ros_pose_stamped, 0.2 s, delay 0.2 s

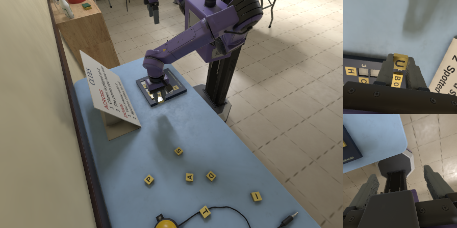R 338 -119 247, 0 0 -100, 0 -100 0, 94. L 468 348 83, 1 1 -100, 99 12 1, 27. Base. Camera 568 882 673, -16 -58 -80, -94 34 -5
right_pose: {position: {x: 0.3384, y: -0.1187, z: 0.2465}, orientation: {x: 1.000, y: 0.001, z: 0.000, w: 0.000}}
right_gripper: {position: 0.0940}
left_pose: {position: {x: 0.4681, y: 0.3479, z: 0.0831}, orientation: {x: 0.665, y: 0.747, z: 0.005, w: 0.001}}
left_gripper: {position: 0.0268}
base: {forward: 0.0000, left: 0.0000, turn_left: 0.000}

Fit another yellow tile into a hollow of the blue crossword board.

right_pose: {position: {x: 0.3384, y: -0.1188, z: 0.2466}, orientation: {x: 1.000, y: 0.001, z: 0.000, w: 0.000}}
left_pose: {position: {x: 0.4207, y: 0.2632, z: 0.0632}, orientation: {x: 0.652, y: 0.758, z: 0.001, w: 0.000}}
left_gripper: {position: 0.0003}
base: {forward: -0.0001, left: 0.0000, turn_left: 0.000}
